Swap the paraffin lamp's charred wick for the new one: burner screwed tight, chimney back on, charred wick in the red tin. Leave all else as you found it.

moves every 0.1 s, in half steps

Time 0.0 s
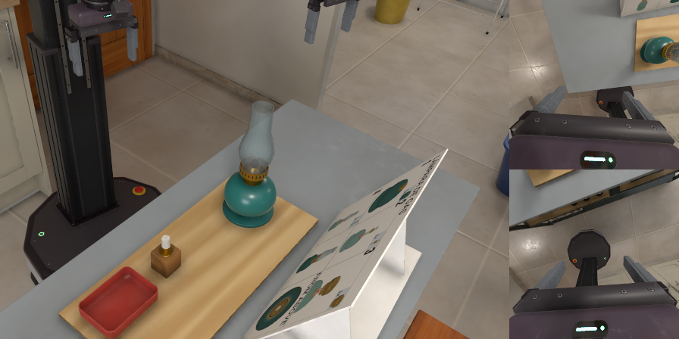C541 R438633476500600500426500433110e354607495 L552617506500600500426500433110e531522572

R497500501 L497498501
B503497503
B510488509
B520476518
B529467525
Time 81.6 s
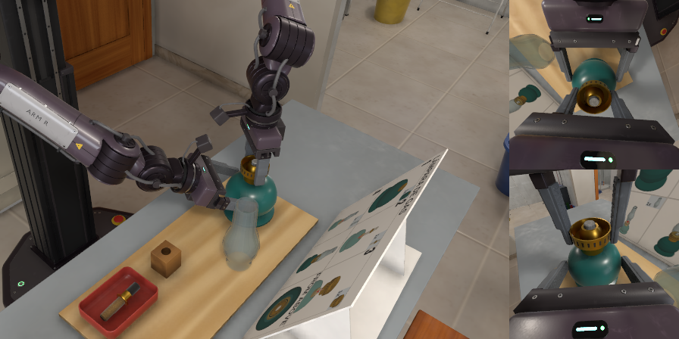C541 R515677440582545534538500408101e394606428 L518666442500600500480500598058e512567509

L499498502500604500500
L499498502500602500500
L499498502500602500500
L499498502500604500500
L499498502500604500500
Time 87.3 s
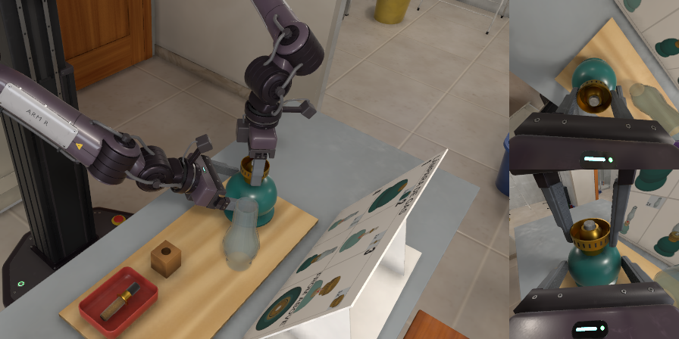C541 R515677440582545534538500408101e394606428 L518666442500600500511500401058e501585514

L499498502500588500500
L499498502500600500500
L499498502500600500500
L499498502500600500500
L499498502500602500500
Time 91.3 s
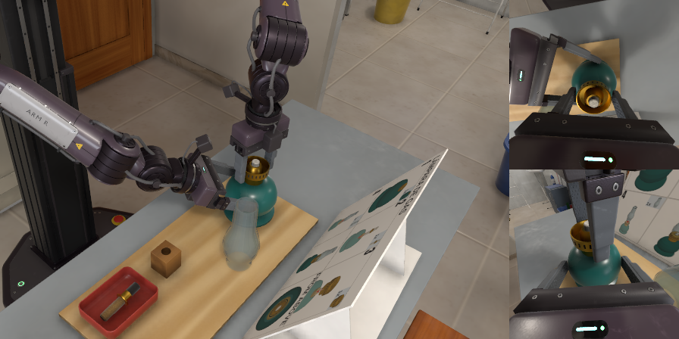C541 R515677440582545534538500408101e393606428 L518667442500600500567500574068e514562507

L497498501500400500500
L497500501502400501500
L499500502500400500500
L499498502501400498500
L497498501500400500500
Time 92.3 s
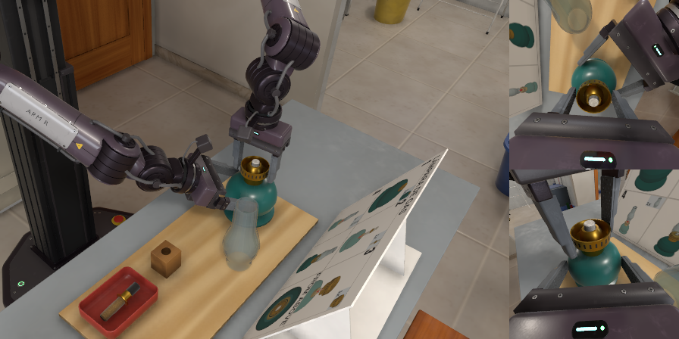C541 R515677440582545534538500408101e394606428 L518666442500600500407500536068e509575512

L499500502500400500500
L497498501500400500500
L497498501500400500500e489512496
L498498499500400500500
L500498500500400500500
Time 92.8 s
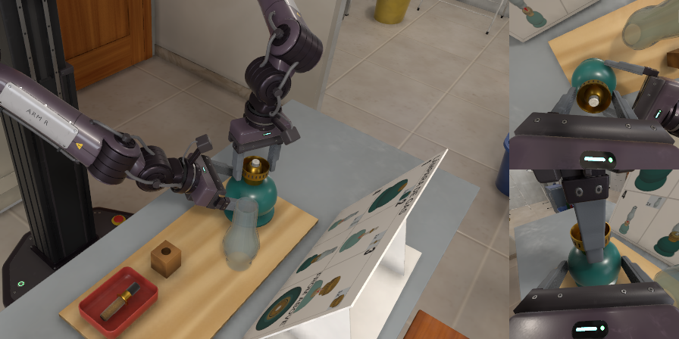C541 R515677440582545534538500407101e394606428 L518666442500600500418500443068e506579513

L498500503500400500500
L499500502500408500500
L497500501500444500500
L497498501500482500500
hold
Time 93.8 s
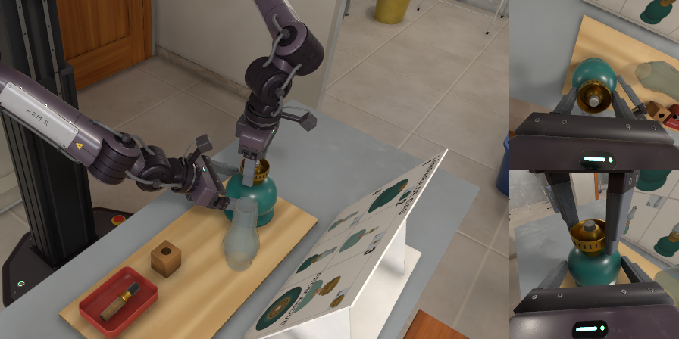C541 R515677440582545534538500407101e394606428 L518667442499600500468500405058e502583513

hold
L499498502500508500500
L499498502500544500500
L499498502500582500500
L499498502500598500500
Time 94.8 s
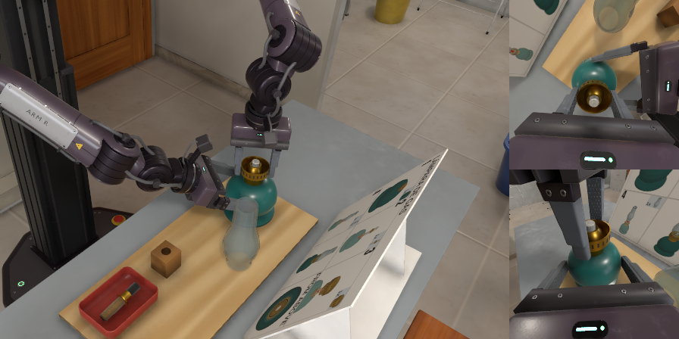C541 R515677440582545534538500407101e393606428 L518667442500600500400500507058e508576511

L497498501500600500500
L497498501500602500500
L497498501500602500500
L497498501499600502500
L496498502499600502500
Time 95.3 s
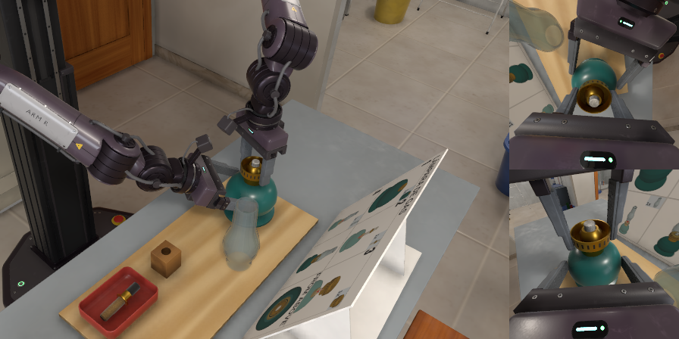C541 R515677440582545534538500407101e393606428 L518667442500600500449500586058e511570510

L496498502500602500500
L496498502500602500500e506472485
L496498502500600500500
L496498502500600500500
L496498502500602500500
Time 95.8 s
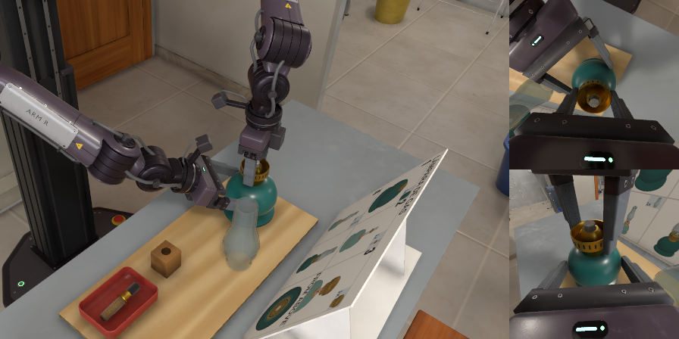C541 R515677440582545534538500407101e393606428 L518667442500600500544500590058e513564507

L496498502500600500500
L496498502500596500500
L496498502500578500500
L496498502500552500500
L498498503500526500500
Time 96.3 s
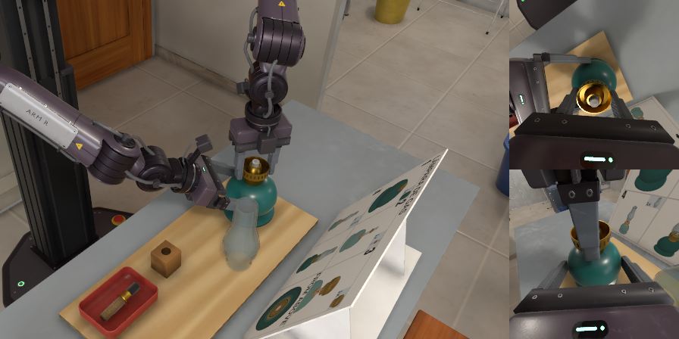C541 R515677440582545534538500407101e393606428 L518667441500600500594500533058e514558505

L498498503500508500500
hold
hold
L498498503500508500500
L498498503500516500500
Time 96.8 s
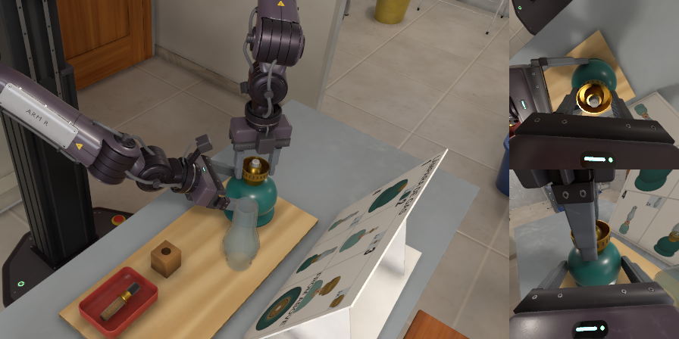C541 R515677440582545534538500407101e393606428 L518667441500600500596500528058e514558504

L498498503500520500500
L498498503500520500500
L498498503500518500500
L498498503500518500500
L498498503500514500500
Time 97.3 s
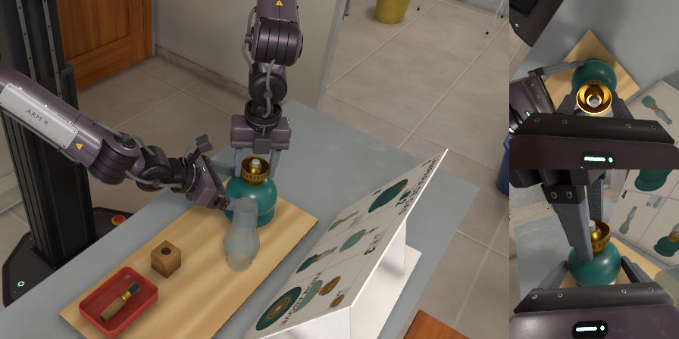C541 R515677440582545534538500407101e393606428 L518667441500600500600500507058e514556504

L498498503500510500500
L498498503500508500500
L498498503500506500500
L498498503500506500500
L498498503500506500500
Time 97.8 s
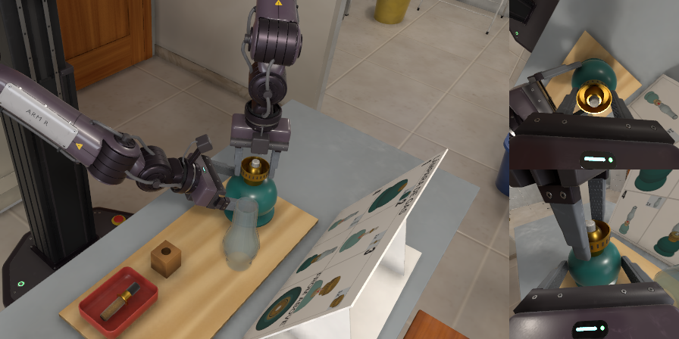C541 R515677440583545534538500407101e393606428 L518667441500600500600500500058e514556503

L498498503500506500500
R499498502500500500500 L499498502500500500500
hold
hold
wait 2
L499498502500506500500
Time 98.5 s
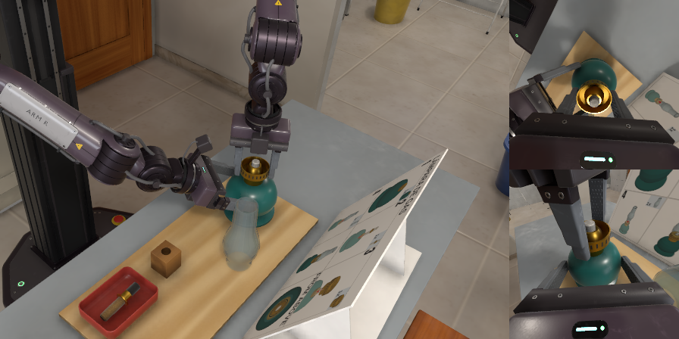C541 R515677440582545534538500408101e393606428 L518667441500600500600500498058e514556503

L499498502500516500500
L499498502500520500500
L499498502500520500500
L497498501500514500500
L497498501500508500500
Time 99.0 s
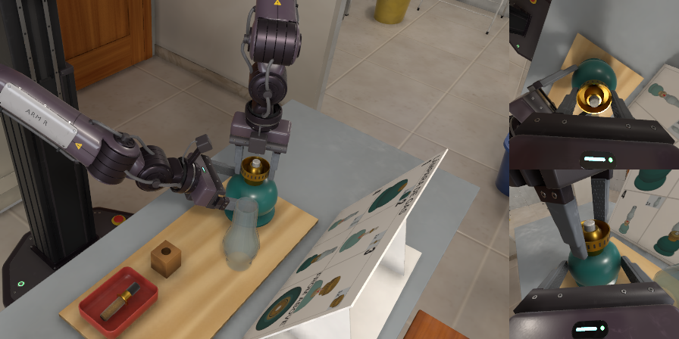C541 R515677440582545534538500407100e393606428 L518667442500600500599500486058e514555503

hold
hold
hold
R501498503498498499510 L497498501500504500514
hold
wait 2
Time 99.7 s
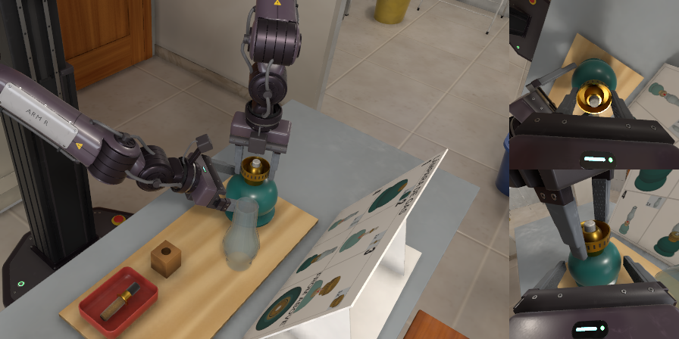C541 R515677440582545534538500408110e394606428 L518667441500600500599500484065e514555502

R497500501
hold
R494498499 L498494503
R480492495 L498476503
R462488486 L499456502500496500504
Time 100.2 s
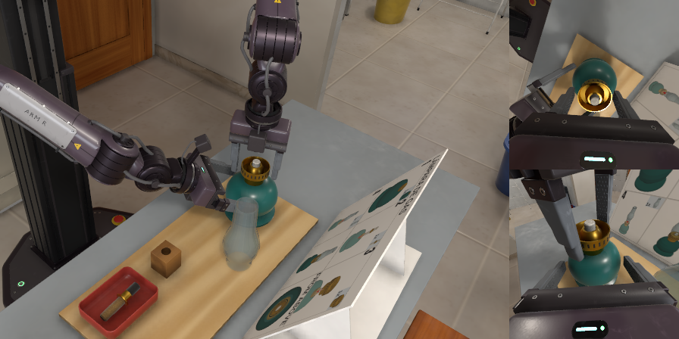C541 R514676440582545534538500408110e391606428 L518665441500600500599500483072e515553503

R444476481 L498444496497482501500
R434462477499500502500 L493444489493462503500
R431450475498500503500 L493460480491436507500
R431442475498500503500 L495482474489418510500
R434440474500500504500 L497494470488410512500
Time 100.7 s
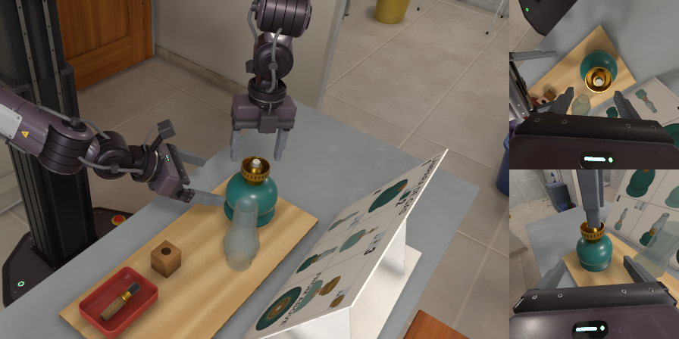C541 R496665433581548533538499408110e370605424 L517653437497600493595505529076e518552509

R439442477 L497496470487406513500
R452456483499498502500 L496494472487406513500
R467470489 L494492471488408516500
R483484497500500500500 L494492471489408522500
L496494472490408524500
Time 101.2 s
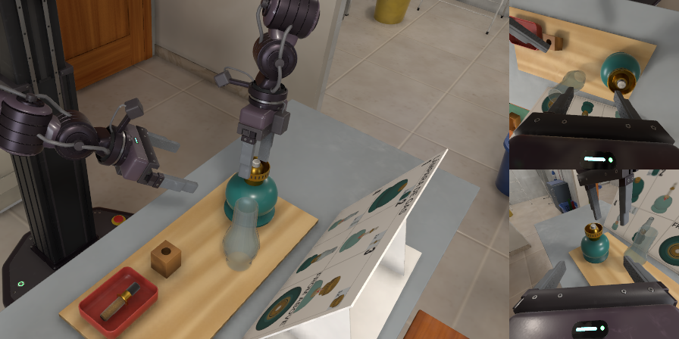C541 R485655428580550533538499408110e357600420 L516652428494597478534522591076e517561514

L497494470490410524500
L497492470489412526500
L496492472490412532500
L496492472491412534500
L494492471490412536500e486528503
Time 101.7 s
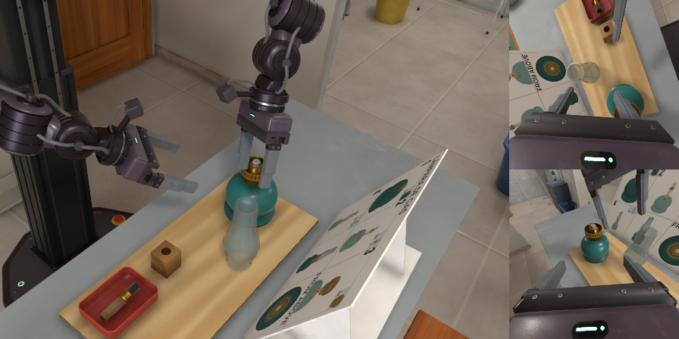C541 R485655428580550533538500408110e357600420 L516651420493594465454528584076e513570517

L494492471492414537500
L496492472492420537500
L497494475492426537500
L497494482493444528500
L497494489494462518500
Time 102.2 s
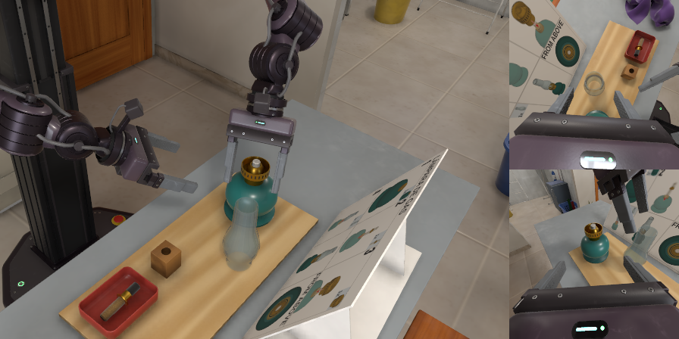C541 R485655428580550533538500408110e357600420 L515649412493588453403505525076e509578519

L498496496498480508500
hold
hold
hold
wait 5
R501500503
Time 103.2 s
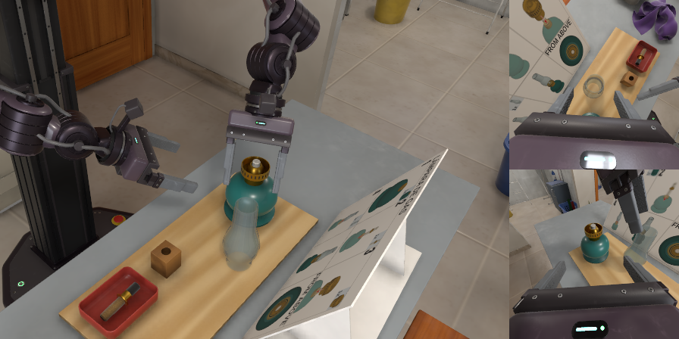C541 R485655428580550533538500408110e357600420 L515649411494587450401500512076e508579519

hold
hold
hold
L497512493500500500496
L495528485499502502500
R499498502 L493542477
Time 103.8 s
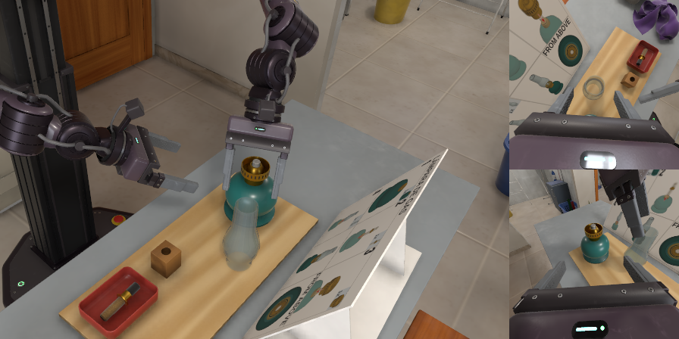C541 R485655428580550533538500408110e358601420 L515652409493586450401500513076e507580517

L493548473
L493540477
L496530484
L497524489
L498518492500500500500
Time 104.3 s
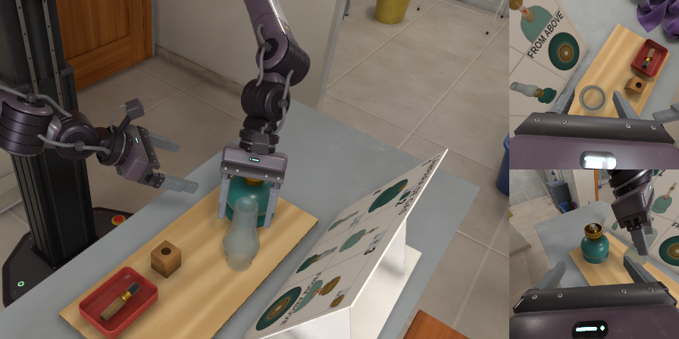C541 R485655428580550533538500408110e358601420 L514663402493586450401500513072e502581508

L498510496
hold
hold
L500498504500500500466
hold
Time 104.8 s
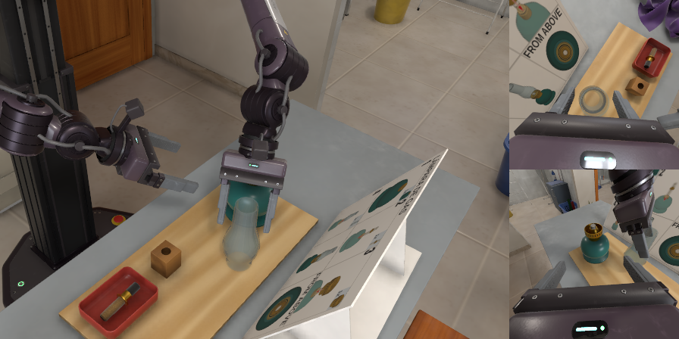C541 R485655428580550533538500408110e358601420 L514664402493587451401499513072e501581506

hold
hold
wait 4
L498496503500500500491
hold
hold
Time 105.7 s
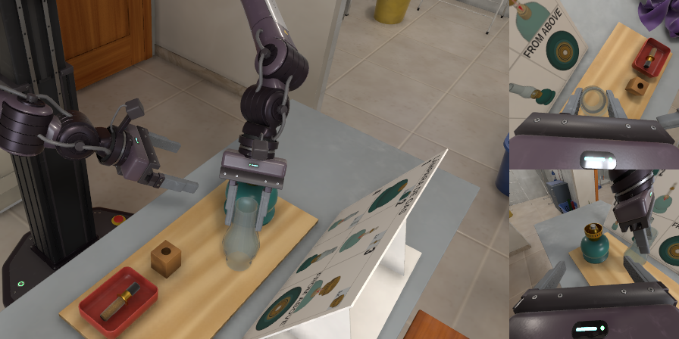C541 R485655428580550533538500408110e358601420 L513664402493587451401499513044e501581506

L499498502
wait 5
L498496503
hold
hold
L500476504
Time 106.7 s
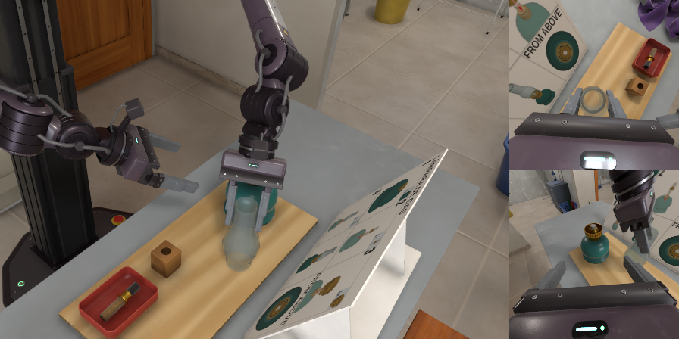C541 R485655428580550533538500408110e358601420 L513664402493587451401499513044e501581506

L500450504
L500422504
L500404504
L500396507
L500398516e528470512
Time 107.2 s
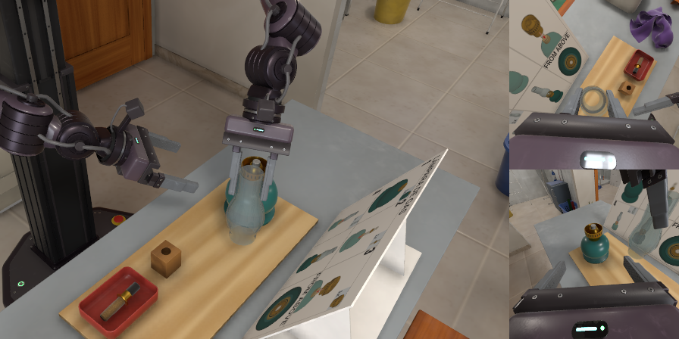C541 R485655428580550533538500408110e358601420 L514643402493587450401500513044e507577511

L502408539e530474532
L506424564e529484552
L507452586
L509476601
L509490606
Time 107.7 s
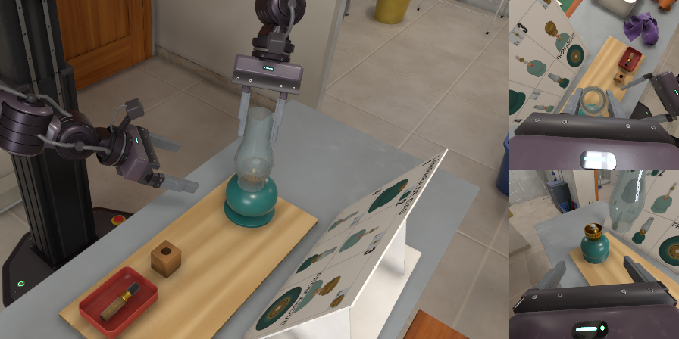C541 R485655428580550533538500408110e358601420 L515626420493587450401500513044e514574528

L508498600
L505506578
L504514551
L501522526
L499524509
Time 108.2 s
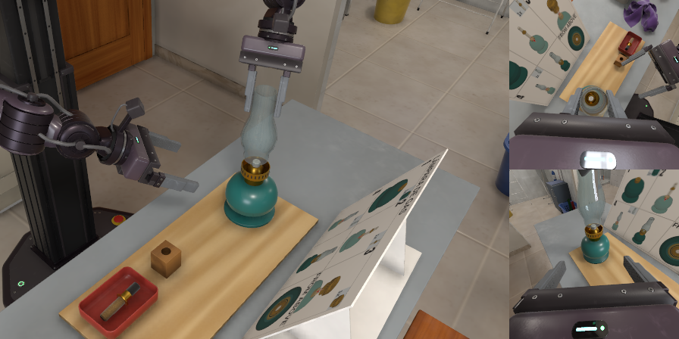C541 R485655429580550533538500408110e358601420 L517628438492587450401499514044e513574546

L499516502
hold
hold
hold
hold
hold
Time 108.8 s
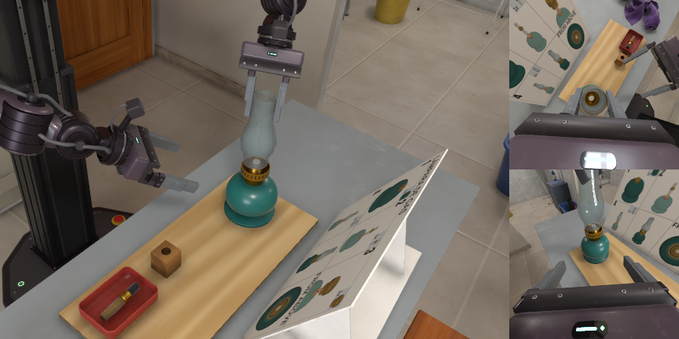C541 R485655429580550533538500408110e358601420 L517631439493587451401499513044e513575546

L497498501
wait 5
L497498501
hold
hold
hold
L499500502
L500504500
L502508501
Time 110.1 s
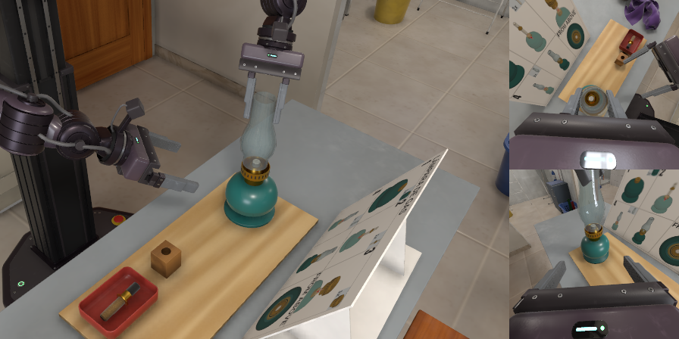C541 R485655429580550533538500408110e358601420 L518632438492587451401499514044e512575546

L502508501
L499508502
L497508501
L497508501
L499508502
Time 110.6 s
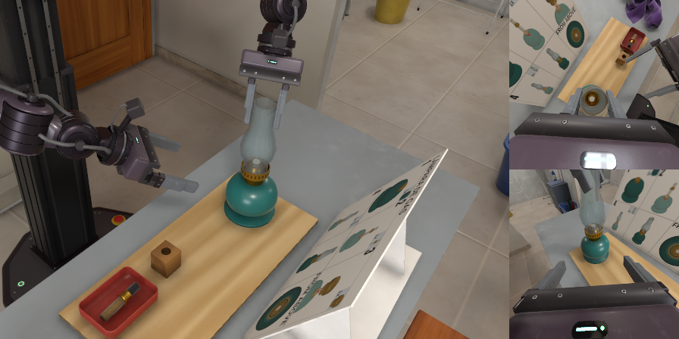C541 R485655429580550533538500408110e358601420 L518634438492587451401499514044e512576546

L499508502
L499508502
L499506502
hold
L496500502
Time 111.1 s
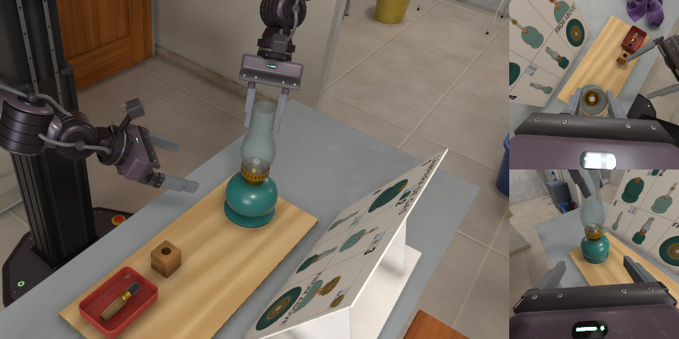C541 R485655429580550533538500408110e358601420 L518636438493587451401499514044e511577546

hold
hold
hold
hold
L499500502500500500526
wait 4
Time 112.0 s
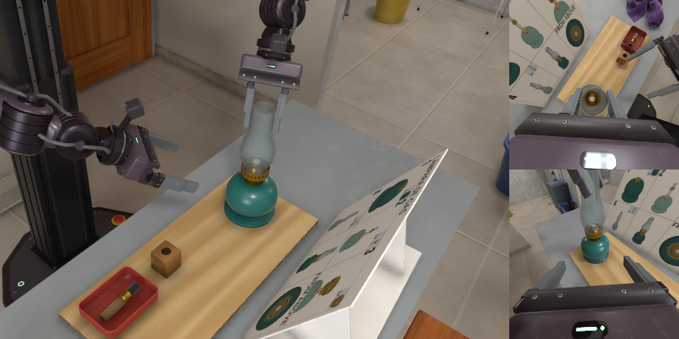C541 R485655429580550533538500408110e358601420 L518637438493587451401499514052e511577546

hold
hold
hold
L499488506500500500540
L501474514
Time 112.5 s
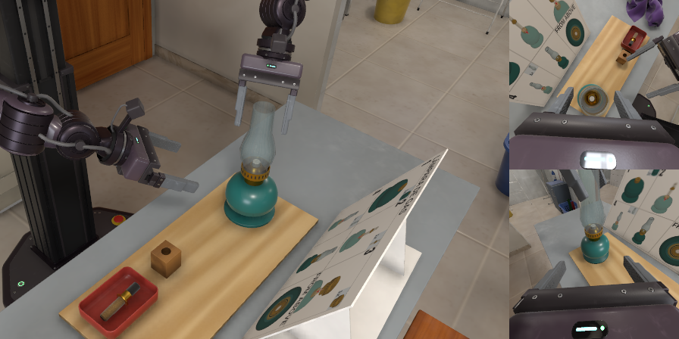C541 R485655429580550533538500408110e358601420 L518636439493587451401499513084e511576547

L501454526
L501434538
L504424544
L506424545e514460532
L505434538e516452528
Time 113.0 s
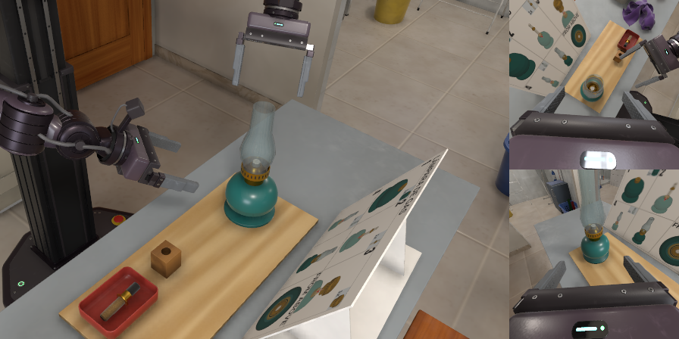C541 R485655429580550533538500408110e358601420 L519621447493586450401499513110e514569555

L502452527e513460522
L500472516
L499488506
L497496501
hold
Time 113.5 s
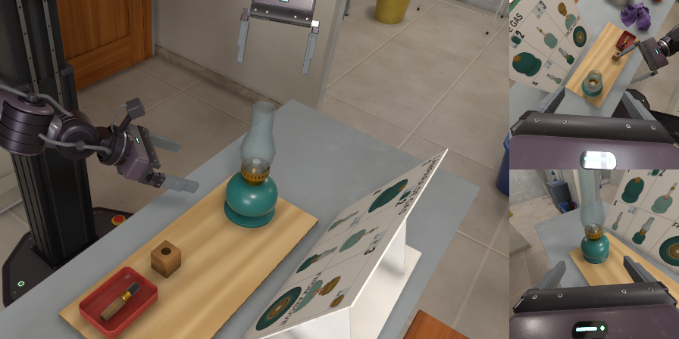C541 R485655429580550533538500408110e358601420 L520612453493587451401499513110e516563559

hold
hold
hold
hold
hold
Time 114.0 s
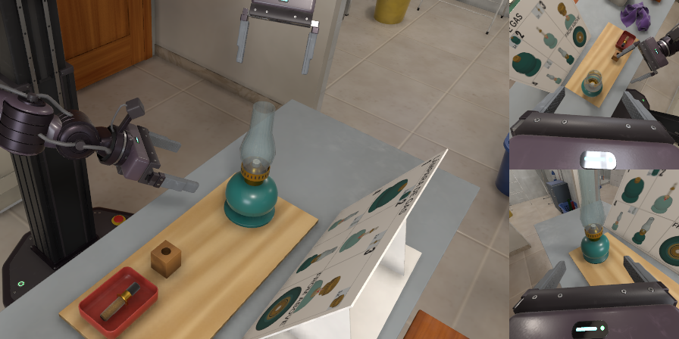C541 R485655429580550533538500408110e358601420 L520612453493587451401499514110e516563559

hold
hold
hold
hold
hold
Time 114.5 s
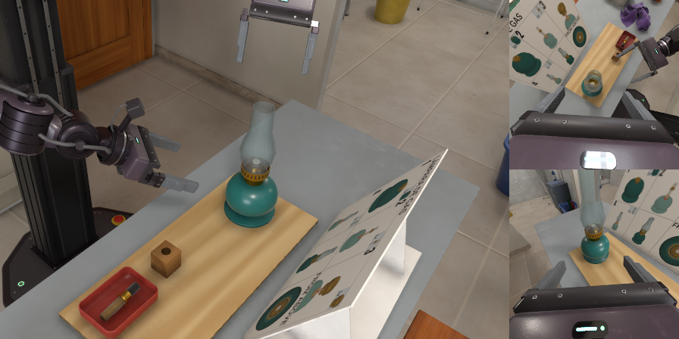C541 R485655429580550533538500408110e358601420 L520612453493587451401499514110e516563559

done
